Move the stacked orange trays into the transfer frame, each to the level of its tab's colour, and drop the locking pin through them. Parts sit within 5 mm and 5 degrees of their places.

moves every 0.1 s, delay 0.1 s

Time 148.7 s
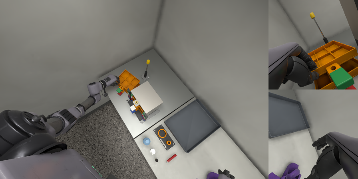C569 R605685195528592472558507581096t515488623i526605624m505606625r484606622l460602603e534633120 L467729352537590521439541432000t515461624i521448626m505450625r488458556l472461551e416649266 E539569

L471485487
L464480483499503499500
L461478480499504499500
L461475476499506499500
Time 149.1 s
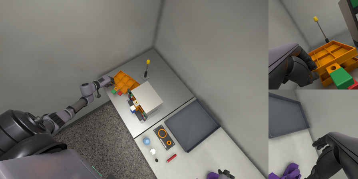C569 R605685195528592472558507581096t515488623i526605624m505606625r484606622l460602603e535632120 L456723347538590519438541433000t515461624i521448626m505450625r488458556l472461551e403645260 E539569

L465474471499507499500
L472472467499508499500
L478473464499509499500
L486474461498511499500
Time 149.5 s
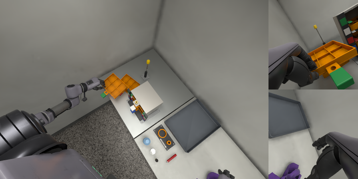C569 R605685195528592472558507581096t515488623i526605624m505606625r484606622l460602603e535632120 L441712335540591514432540439000t515461624i521448626m505450625r488458556l472461551e382633254 E539569

L494476458498511499500
L504478456498509498500
L512481454498508498500
L520486457499506499500
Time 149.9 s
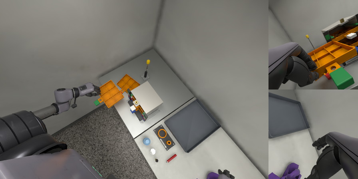C569 R605685195528592472558507581096t515488623i526605624m505606625r484606622l460602603e535632120 L438701317542591506424539448000t515461624i521448626m505450625r488458556l472461551e368618250 E539569

L527489459499505499500
L533492461
L537494463498501499500
L537497470498499499500
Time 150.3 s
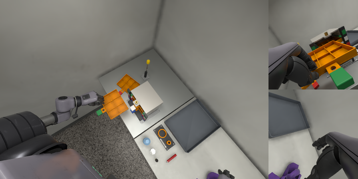C569 R605685195528592472558507581096t515488623i526605624m505606625r484606622l460602603e534633120 L449697299543590502421539453000t515461624i521448626m505450625r488458556l472461551e368617239 E539569

L536499479
L530499489499499499500
L524500496
L516500501
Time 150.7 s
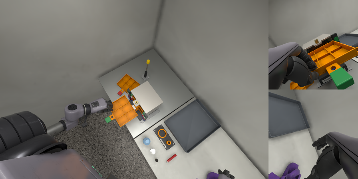C569 R605685195528592472558507581096t515488623i526605624m505606625r484606622l460602603e534633121 L463696290543590502422539451000t515461624i521448626m505450625r488458556l472461551e375624228 E539569

L509500503i499517492m500513493r500499500l500499500
L504499503
hold
hold
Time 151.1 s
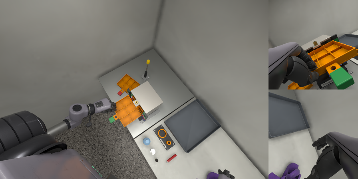C569 R605685195528592472558507581096t515488623i526605624m505606625r484606622l460602603e534633120 L468696290543590502422539451000t515461624i521448626m505450625r488457556l472460551e378627229 E539569

hold
L500500501
L501501502500500501500
L503501503
L504500504
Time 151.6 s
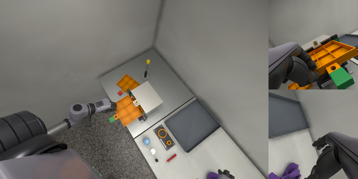C569 R605685195528592472558507581096t515488623i526605624m505606625r484606622l460602603e534632120 L468696290543590501422538451000t515461624i521448626m505450625r488457556l472460551e378627229 E539569

L507500505
L508500506
L508500505
L506500504
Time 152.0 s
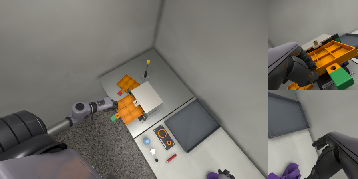C569 R605685195528592472558507581096t515488623i526605624m505606625r484606622l460602603e534633120 L471696292542591501421538451000t515461624i521448626m505450625r488457556l472460551e380629231 E539569

hold
hold
hold
L503499502
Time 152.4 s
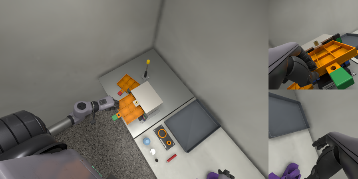C569 R605685195528592472558507581096t515488623i526605624m505606625r484606622l460602603e534633120 L472696293542591502421538451000t515461624i521448626m505450625r488457556l472460551e381630232 E539569

L508499505500501500500
L515500509
L520500512
L522499514500500500500
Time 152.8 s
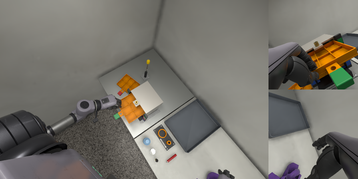C569 R605685195528592472558507581096t515488623i526605624m505606625r484606622l460602603e534633120 L476697296542591501421537452000t515461624i521448626m505450625r488457556l472460551e383633234 E539569

L522499514501500501500
L521500513
L520500512
L518500512
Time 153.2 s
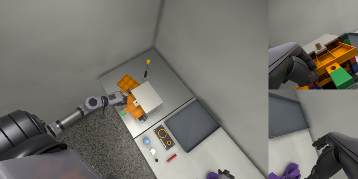C569 R605685195528592472558507581096t515488623i526605624m505606625r484606622l460602603e534633120 L486697302541591502420537452000t515461624i521448626m505450625r488457556l472460551e390638239 E539569

L516500511
L513500508
L508499505
hold
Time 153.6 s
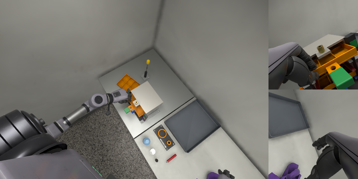C569 R605685195528592472558507581096t515488623i526605624m505606625r484606622l460602603e534633120 L492697306541591502420537452000t515461624i521448626m505450625r488457556l472460551e396643242 E539569

L501500501
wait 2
Lt502479491i499513494m500510494
Lt501493497i500505498m500503498
Lt500501500i500499500m500499500
hold
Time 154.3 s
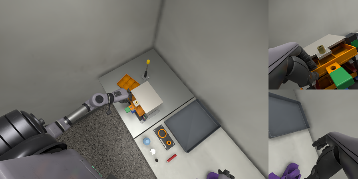C569 R605685195528592472558507581096t515488623i526605624m505606625r484606622l460602603e534633120 L492697306541591502420537452000t515462624i521448626m505449625r488457556l472460551e397643243 E539569

Li500499500m500499500
Lt500501500
Lt500502500i500497500m500497500
Lt500507500i501493499m500492500r500501503l500501502
Lt500510500i501487500m500488500r500501505l501502505
Lt500507500i501491500m500491500r500501505l501502506
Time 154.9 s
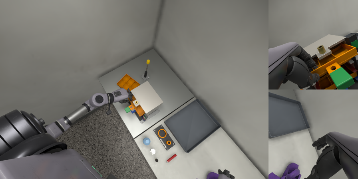C569 R605685195528592472558507581096t515488623i526605624m505606625r484606622l460602603e534633120 L492697306541591502421537452007t515466624i521444626m505445626r488457557l472460551e396643243 E539569

Lt500503500i500496500r500501505l500501505
Lt500499500r500501504l500500504
Lt500498500m500498500r500502504l500500502
hold
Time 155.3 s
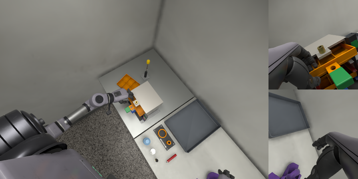C569 R605685195528592472558507581096t515488623i526605624m505606625r484606622l460602603e534633120 L492697306541591502421537452021t515472624i522435625m505437625r489459563l473462558e396643243 E539569

Lm500497500
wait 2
L500498500m500497501
L500496500m500496501
L498490499
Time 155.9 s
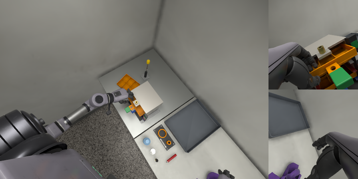C569 R605685195528592472558507581096t515488623i526605624m505606625r484606622l460602603e534633120 L492697306541591502421537452020t515471624i522436625m505436625r489460566l473462559e396643243 E539569

L494485495502500499500
L483489486507498497500m500499500
L472496476511496496500m500502500
L467502472512494496500
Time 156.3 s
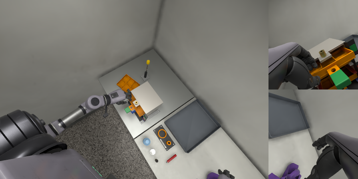C569 R605685195528592472558507581096t515488623i526605624m505606625r484606622l460602603e534633120 L488692302544590509422542453021t515471624i522436625m505433625r489460566l473462559e391640240 E539569

L467504474512493496500
L473507475511493497500
L484511476509495498500
L497514477506497498500
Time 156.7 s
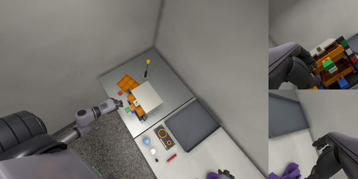C569 R605685195528592472558507581096t515488623i526605624m505606625r484606622l460602603e535632120 L475693292547584526429553455020t515471624i522436625m505435625r489460566l473462559e391633216 E539569

L508516479
L515514485
L517509494
L517505502
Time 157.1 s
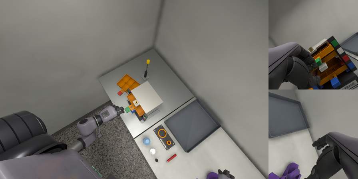C569 R605685195528592472558507581096t515488623i526605624m505606625r484606622l460602603e534633120 L479699285548583530430556455020t515471624i522436625m505435625r489460566l473462559e401633205 E539569

L516502507
L515501510
L515500510
L513500508
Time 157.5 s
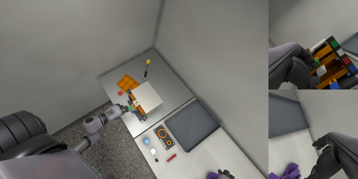C569 R605685195528592472558507581096t515488623i526605624m505606625r484606622l460602603e534633120 L486700288547583530430556455020t515471624i522436625m505436625r489460566l473462559e406637206 E539569

L510500506
L504500503
L496500498
L490500494
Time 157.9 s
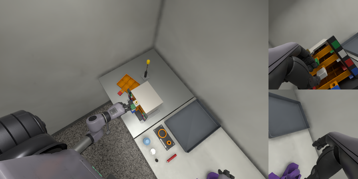C569 R605685195528592472558507581096t515488623i526605624m505606625r484606622l460602603e534633120 L489700290548583530430556455020t515471624i522436625m505437625r489460566l473462559e409639208 E539569

L486500491
L488500492
L493500496
hold
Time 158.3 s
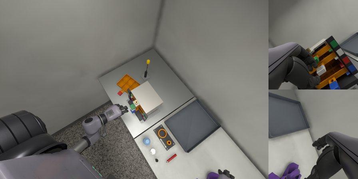C569 R605685195528592472558507581096t515488623i526605624m505606625r484606622l460602603e534632120 L484700286548583530430556455020t515471624i522436625m505436625r489460566l473462559e406636206 E539569

L500500500
hold
L498502502500499501500t500504500i500496500m500496500
L493506508t500507500i501493500m500493500
L487512517498499501500
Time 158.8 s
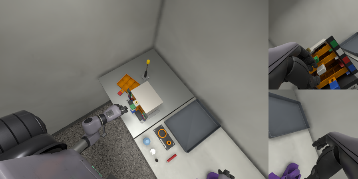C569 R605685195528592472558507581096t515488623i526605624m505606625r484606622l460602603e534633120 L484700287547583530430556455021t515471624i522435625m505435625r489460566l473462559e405636206 E539569

L482519528497498502500
L483524538496497503500
L486527544495497503500
L489527548494497504500
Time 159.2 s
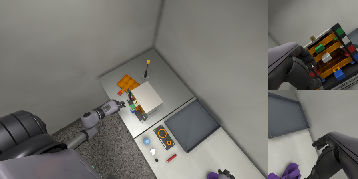C569 R605685195528592472558507581096t515488623i526605624m505606625r484606622l460602603e534632120 L477708297544585528430552451034t515477624i523429625m505429625r489460566l473462559e401640217 E539569

L491526550494496504500
L493526551493495504500
L494526550493495504500
L493527549493495505500
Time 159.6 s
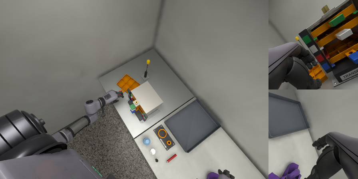C569 R605685195528592472558507581096t515488623i526605624m505606625r484606622l460602603e534633120 L473719318539589522431544443034t515478624i523429625m505429625r489460566l473462559e403646237 E539569

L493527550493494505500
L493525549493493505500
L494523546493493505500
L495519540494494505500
